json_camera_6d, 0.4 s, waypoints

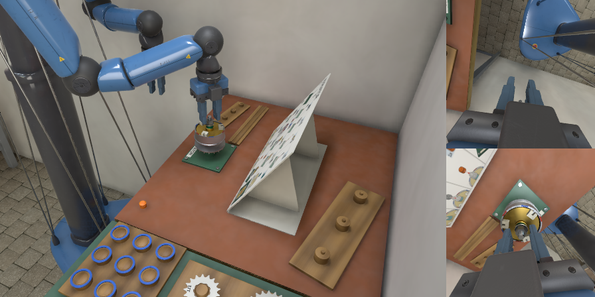R -38 -92 1024, -1 78 62, -89 28 -37, 33. L -223 -200 1202, -2 79 62, -96 -18 21, 24. Base. Camera 704, 1 -79 -62
{"right": {"position": [-0.038, -0.092, 1.024], "rotation": [0.464, 0.554, -0.691, -0.886, 0.282, -0.368], "gripper": 0.033}, "left": {"position": [-0.223, -0.200, 1.202], "rotation": [-0.275, 0.590, -0.759, -0.961, -0.182, 0.207], "gripper": 0.024}, "base": [0.000, 0.000, 0.000]}

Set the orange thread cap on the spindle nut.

{"right": {"position": [-0.073, -0.083, 0.975], "rotation": [0.523, 0.525, -0.671, -0.852, 0.337, -0.401], "gripper": 0.033}, "left": {"position": [-0.224, -0.200, 1.202], "rotation": [-0.275, 0.590, -0.759, -0.961, -0.182, 0.207], "gripper": 0.024}, "base": [0.000, 0.000, 0.000]}
